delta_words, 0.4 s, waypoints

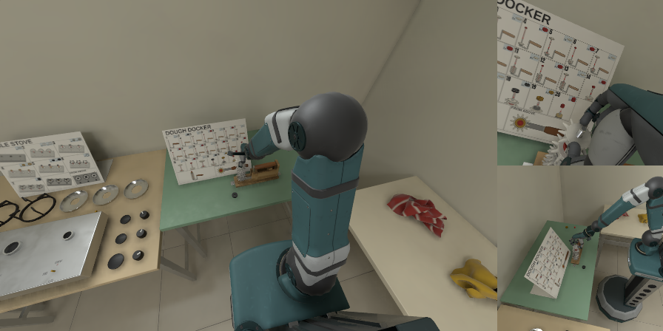R -41 604 535, -30 95 1, 5 0 100, 18, tips 17 23 107, 17 68 108, 7 45 63. Base. Head -10 50. Camera 778, 0 77 64, 100 0 0

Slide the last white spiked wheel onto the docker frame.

R right 1 down 4 tipaway 0 close 15t499507498i501491497 B500500500
